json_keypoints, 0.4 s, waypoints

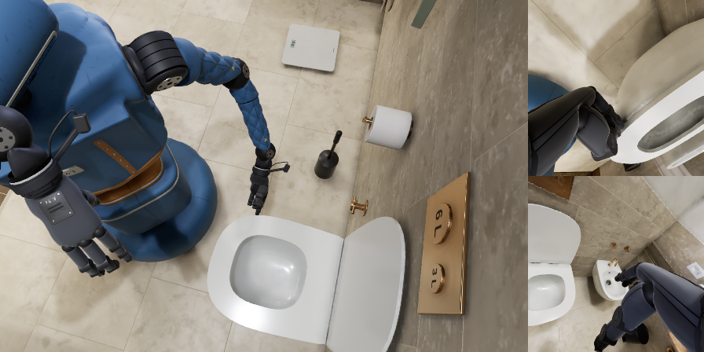R 431 28 590, 0 0 -100, 100 0 0, 96, tips 17 -13 122, 29 106 123, 6 107 125, -18 107 121. L 376 337 -22, 70 -72 0, 0 0 100, 0, tips 23 -44 81, 24 -47 124, 6 -44 75, -13 -40 67. Camera 681 200 1168, -32 18 -93, 50 86 -1
{"right": {"points": [431.0, 28.4, 709.8, 372.7, 28.1, 589.9, 488.7, 28.2, 589.6], "thumb": [16.8, -12.7, 121.9], "index": [29.1, 106.0, 123.5], "middle": [5.6, 107.0, 124.6], "ring": [-18.0, 106.8, 121.1]}, "left": {"points": [292.1, 423.0, -22.4, 375.8, 337.0, -12.2, 375.9, 337.0, -32.2], "thumb": [23.3, -43.7, 80.7], "index": [23.5, -47.4, 123.9], "middle": [5.6, -43.8, 74.8], "ring": [-13.1, -40.3, 67.1]}}

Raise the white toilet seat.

{"right": {"points": [431.2, 28.6, 709.8, 372.8, 28.3, 590.0, 488.8, 28.4, 589.6]}, "left": {"points": [294.4, 421.4, -30.5, 377.9, 335.2, -20.4, 377.9, 335.2, -40.4], "thumb": [23.3, -44.1, 80.7], "index": [23.5, -46.5, 123.9], "middle": [5.6, -43.6, 74.9], "ring": [-13.1, -40.3, 67.0]}}
